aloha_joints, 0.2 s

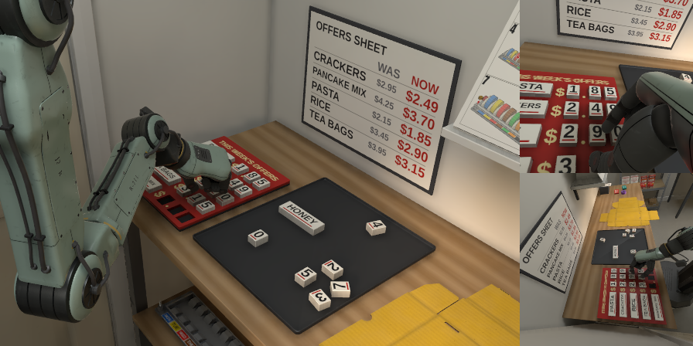R joints -56 -7 114 -25 -70 71, 397 366 56, 6 40 -91, 99 -11 2, 17, tips 20 31 148, 21 82 150, 8 52 89, -13 48 79. Torso joints 738. Camera 100 -685 775, 32 78 -53, 93 -36 2
[-0.986, -0.128, 1.988, -0.437, -1.221, 1.247, 0.14, 0.020, 0.031, 0.148, 0.021, 0.082, 0.150, 0.008, 0.052, 0.089, -0.013, 0.048, 0.079, 0.738]

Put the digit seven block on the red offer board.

[-0.994, -0.080, 1.943, -0.614, -1.398, 1.538, 0.14, 0.020, 0.031, 0.148, 0.021, 0.080, 0.150, 0.008, 0.052, 0.089, -0.013, 0.048, 0.080, 0.738]
